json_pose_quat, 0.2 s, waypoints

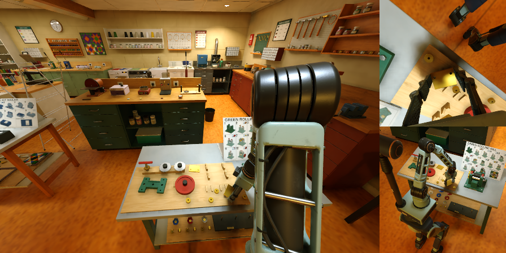R 398 -50 44, 9 16 -98, -88 48 0, 67. Base. Camera 9 143 678, 84 8 -54, 9 -100 0
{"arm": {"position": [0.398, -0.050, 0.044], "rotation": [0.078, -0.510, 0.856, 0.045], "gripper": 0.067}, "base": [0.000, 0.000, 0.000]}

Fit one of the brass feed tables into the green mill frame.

{"arm": {"position": [0.408, -0.059, 0.075], "rotation": [0.080, -0.554, 0.827, 0.047], "gripper": 0.058}}
